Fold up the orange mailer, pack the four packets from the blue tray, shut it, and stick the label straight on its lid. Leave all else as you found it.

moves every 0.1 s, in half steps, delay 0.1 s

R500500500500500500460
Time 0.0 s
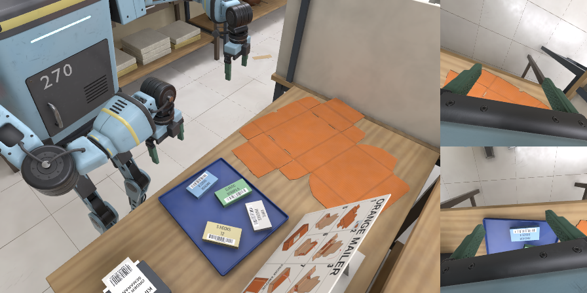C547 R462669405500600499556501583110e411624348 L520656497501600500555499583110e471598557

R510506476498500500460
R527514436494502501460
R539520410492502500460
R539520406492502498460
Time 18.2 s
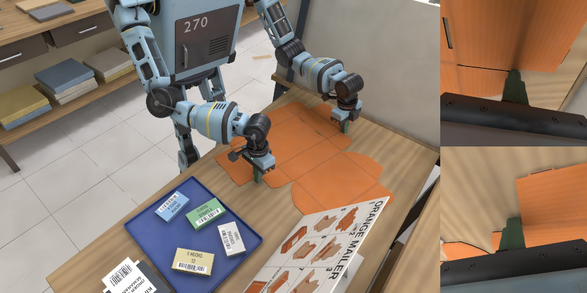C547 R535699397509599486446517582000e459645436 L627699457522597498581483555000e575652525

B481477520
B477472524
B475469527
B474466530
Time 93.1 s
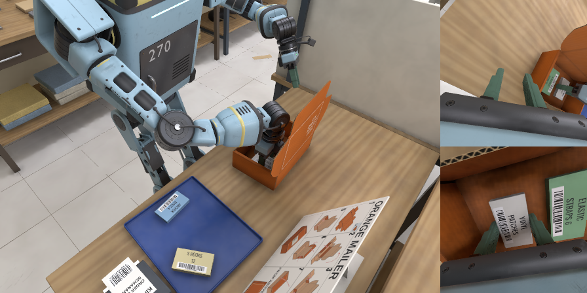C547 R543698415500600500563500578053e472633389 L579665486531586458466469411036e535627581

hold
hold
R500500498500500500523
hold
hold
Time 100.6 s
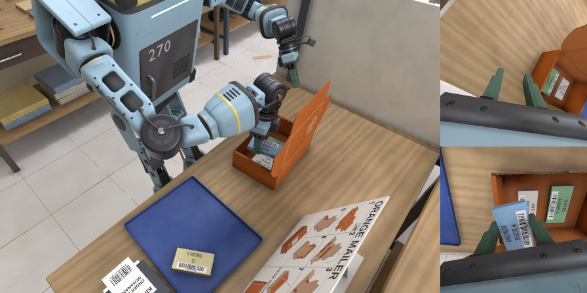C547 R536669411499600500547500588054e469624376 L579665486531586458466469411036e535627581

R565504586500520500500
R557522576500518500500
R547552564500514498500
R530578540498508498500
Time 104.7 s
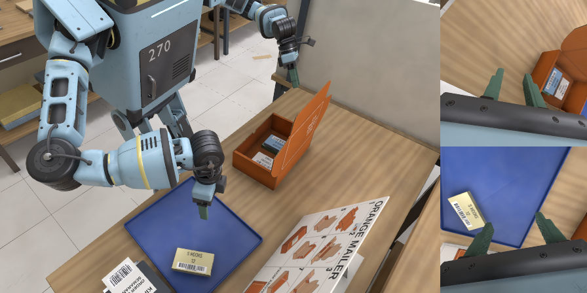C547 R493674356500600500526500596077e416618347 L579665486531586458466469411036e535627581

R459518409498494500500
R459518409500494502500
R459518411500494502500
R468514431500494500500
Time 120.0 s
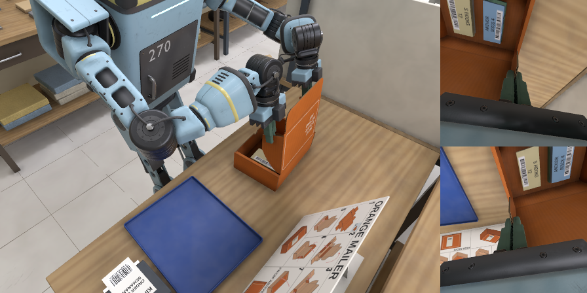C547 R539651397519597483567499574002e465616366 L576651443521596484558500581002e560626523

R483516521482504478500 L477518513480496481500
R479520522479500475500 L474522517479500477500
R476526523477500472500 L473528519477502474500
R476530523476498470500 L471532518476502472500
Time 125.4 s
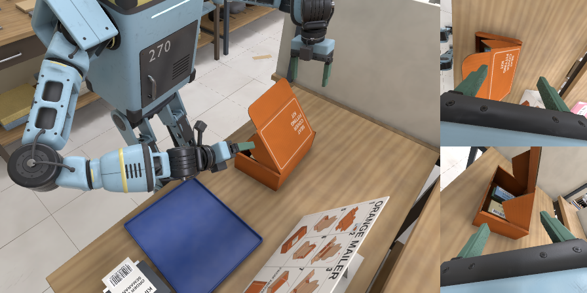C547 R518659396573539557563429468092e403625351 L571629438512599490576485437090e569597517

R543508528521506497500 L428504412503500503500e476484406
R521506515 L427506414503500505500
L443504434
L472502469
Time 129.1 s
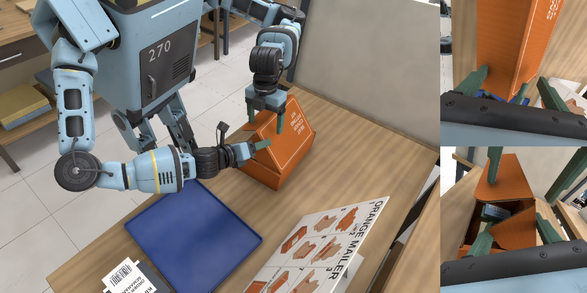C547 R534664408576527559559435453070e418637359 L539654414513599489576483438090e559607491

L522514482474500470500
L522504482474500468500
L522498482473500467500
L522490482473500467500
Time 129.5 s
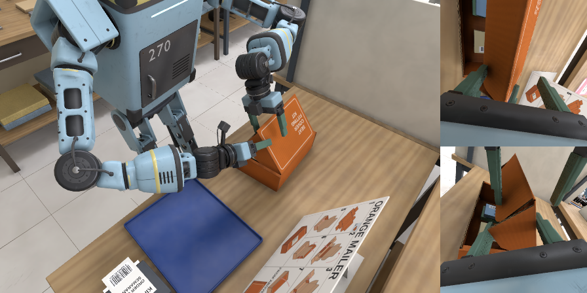C547 R535664408576527558560435452070e419637358 L543656410535589472569455443091e560607494

L525486481473500467500
L515492489487500485500
L497506503511500515500
L487514511527500533500
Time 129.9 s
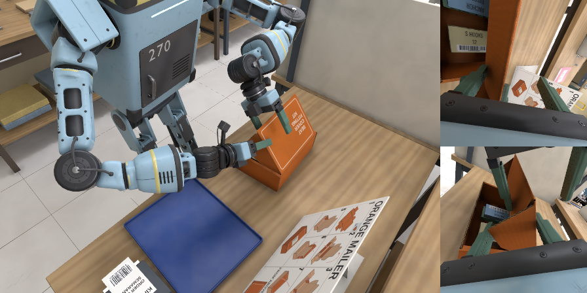C547 R535664408577527558559435452070e419637358 L546655408547580462562440450091e560608495

L484514515532500538500
L482512514532500540500
L482508514532500540500
L482504514534500540500
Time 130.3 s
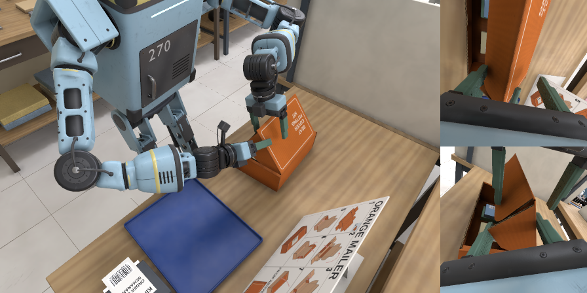C547 R535664408577527558559435452070e419637358 L543658411520596483575474439090e560608493

L482500514534500540500
L486498509526500532500
L493498505
L498498502502500502500
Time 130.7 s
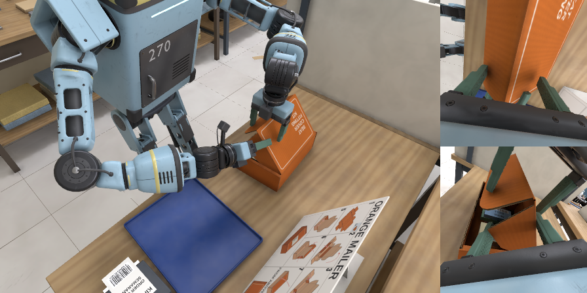C547 R535664408577527558559435452070e418637358 L539658414495600504577507437090e557608487

hold
hold
R500500500500498500522
hold
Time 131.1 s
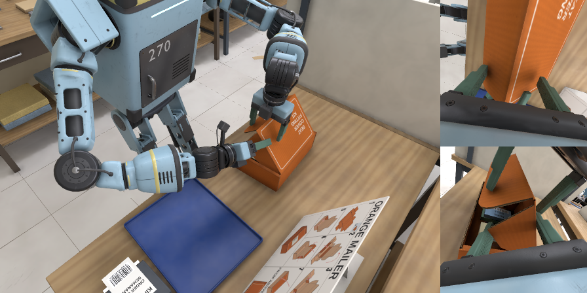C547 R534664408576527559559435452072e418637358 L539658414495600504577507437090e557608487

hold
hold
R488494489
R464486469500502500500
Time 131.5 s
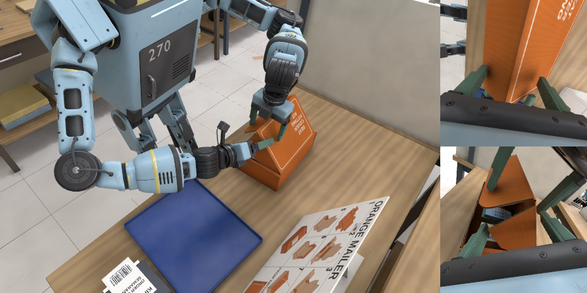C547 R534664408576527559560435453092e418637359 L539658414495600504577507437090e557608487

R468490450492498498500 L500502500502500502500
R503502439481490494500 L500506498505500507500
R543516436471484491500 L500510498506502510500
R565524437465480490500 L502510498506502508500
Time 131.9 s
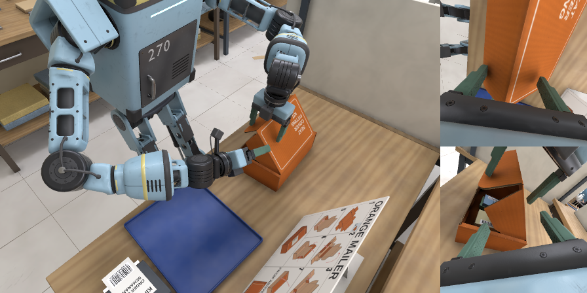C547 R532663397574530560559429462092e414635357 L539658414491599507577511437090e556608486

R573526439463480490500 L502512500507500506500e496498491
R575526439461480489500 L500520500505500505500e497502495
R575528449463480490500 L498528500498500500500
R577530466467482491500 L498532500492500492500
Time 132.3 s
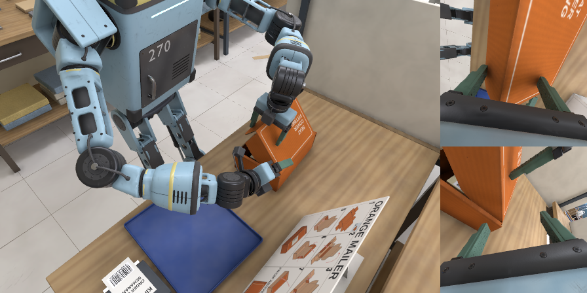C547 R548669383568541561556418493092e432635360 L539662414487599511576517437091e555609484

R574532500475488494500 L500536502490500488500
R569534538 L500540502489500485500
R557532558496500499500e556502541 L497538503487500483500
R535526563 L497534505484500480500
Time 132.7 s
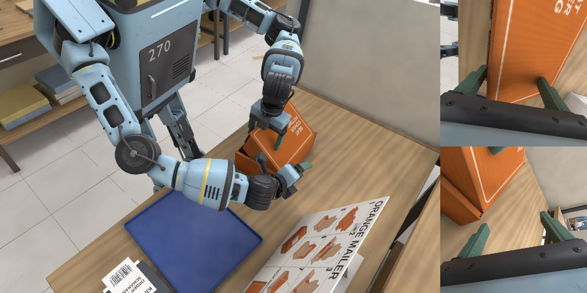C547 R563675386565547560553415509092e453634368 L539669414497600502577504437091e556612487

R514516546 L494532507487500485500
R503508521 L492530508494500492500
R500504510 L490528508
L487528511506500508500
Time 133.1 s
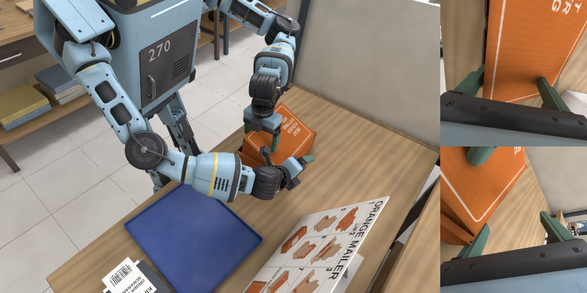C547 R567678394565547560552415510092e457635373 L537674415507600494577490437091e557615492

L487522511510502510500
L492514506506502508500
hold
hold
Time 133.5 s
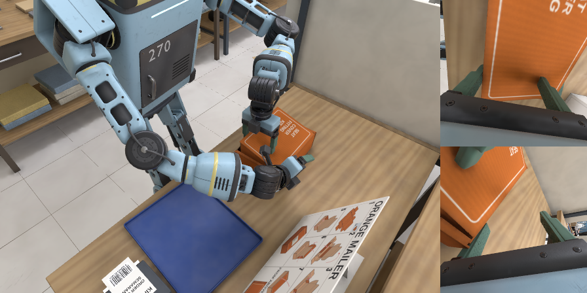C547 R567678394565547560552415510092e457635373 L536676416505600495577493437092e556617492

L500500500500500500500
hold
hold
hold
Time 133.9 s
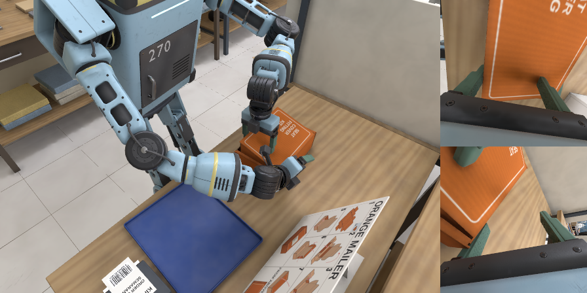C547 R567678394565547560552415510092e457635373 L536676417506600495577492437091e556617492

L500500500500500500500
hold
hold
hold
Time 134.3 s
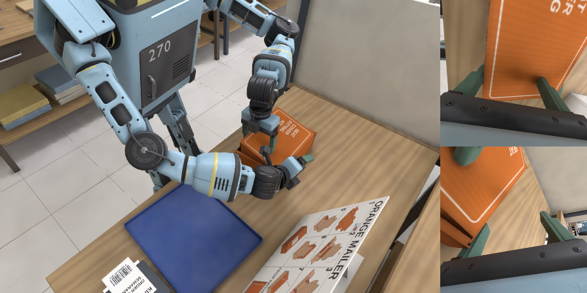C547 R567678394565547560552415510092e457635373 L536676417506600495577492437091e556617492

L500500500
hold
hold
hold
hold
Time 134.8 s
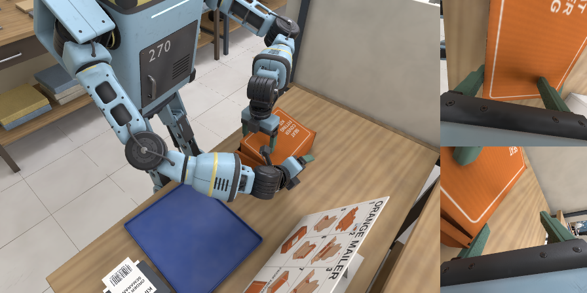C547 R567678394565547560552415510092e457635373 L536676417506600495577492437091e556617492

L500502500500500500519
hold
hold
L500500500
L495502503502500502500
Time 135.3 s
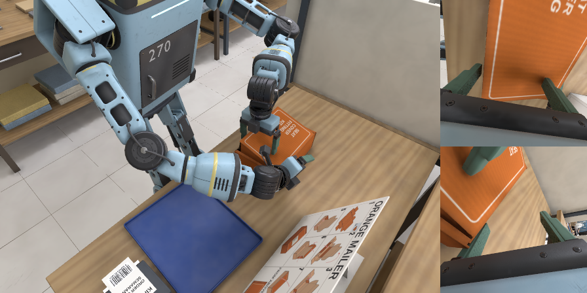C547 R567678394565547560552415509092e456635373 L536676417506600495577492437110e556617492

L488508510506500508500
L485514513511500513500
L488516510513500515500
L495518505511500515500
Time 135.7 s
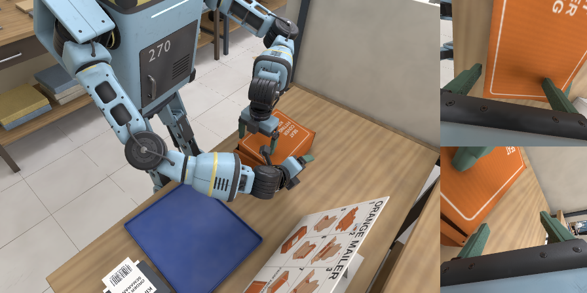C547 R566678394565547560553415509092e456635373 L534677418500600500577500436110e556618492

L498518502511500515500
L498514502511500513500
hold
hold
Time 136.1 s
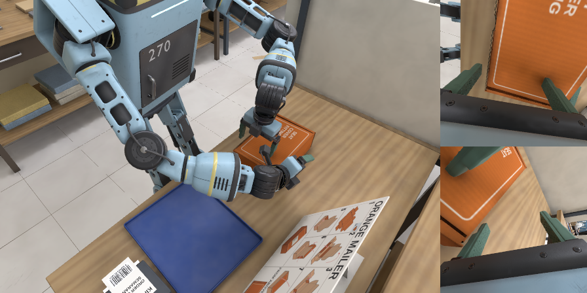C547 R566678394565547560553415509092e456635373 L534679418492599506577510437110e554619490

hold
hold
R495474476488492499460 L506486512503502505460
R489450457476482499460 L518460520503502505460
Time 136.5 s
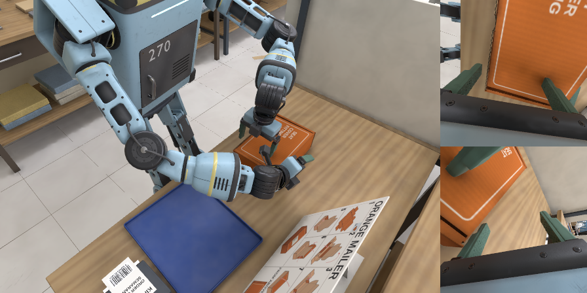C547 R566677393564549560552416513090e456634371 L534678419492599507576511436110e555618491

R484440453464476494460 L537438527498500502460
R475452464457472492460 L550440534490500500500
R475466474451472489469 L570458536482500498500
R479478485450472487500 L585478533476500497460
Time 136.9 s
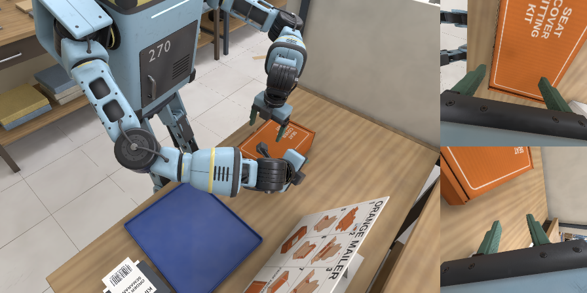C547 R562666384557562555543421544039e455626364 L543666425492600501576507436089e560614498

R480486489450472487500 L591490531472500496460e525490590
R477484491448472486500 L593492531472500496460e519490590
R475486492450472487500 L591490531472500496460e511494587
R475486492450472487500 L589492532473500494460
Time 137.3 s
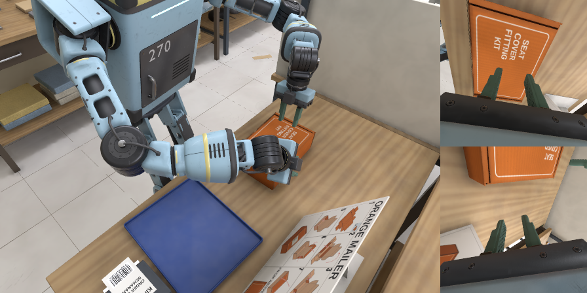C547 R557663382554575539522442579030e451619358 L563663432495598481576492436034e566611517

R476486490450472487500e479468475 L591490531471500493500
R477486493450474485500 L586490529472500496500
R477490493450474485500 L553496520484500496500
R475490492450472487500 L515498505
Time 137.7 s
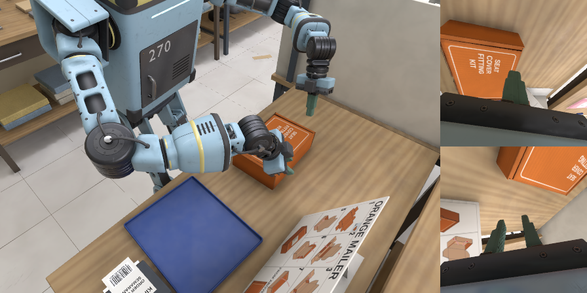C547 R551660381557580520499476597030e446613352 L582661439498592462575476439000e566611534

R476490488450472487500
R476492488450474487500 L498500498500500500500
R468492489450476487500
R456490484456478488500
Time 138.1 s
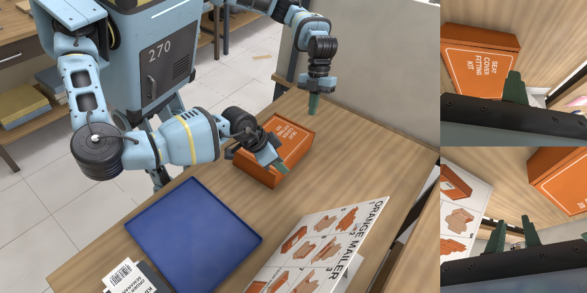C547 R546658378563578501478516596030e441610349 L582661439499592461575475439000e566611536

R433492471463488492500
R407496459470496495500e415486477
R397500454474500496500e402484480
R396504452472500496500e396488487
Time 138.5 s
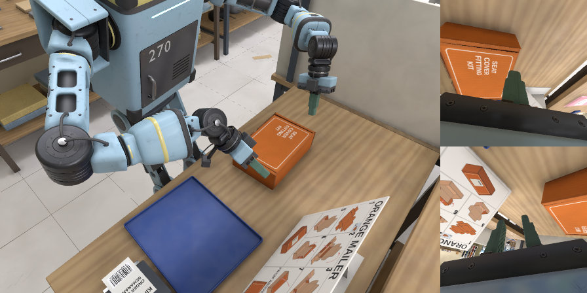C547 R529657371568572486472543586030e427608345 L582661439499592461575475439000e566611536

R398506452472500496500e395488495
R398508452472500496500
R398506451472500496500
R398508452474500496500
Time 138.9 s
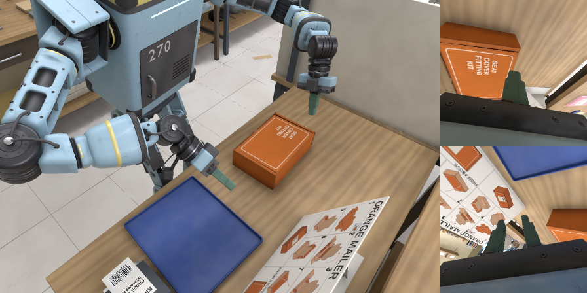C547 R506658361570565471474561575030e403605343 L582661439499592461575475439000e566611536

R398506452472500496500
R398506452472498496500
R400506453474498496500
R400506453472500496500
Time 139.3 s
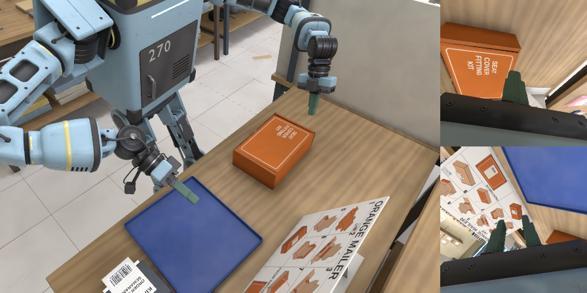C547 R483659350572555459476576561030e380598348 L582661439499592461575475439000e566611536

R398506451472500496500
R398506451472500496500
R398506452472500496500
R398506452472500496500e460464532
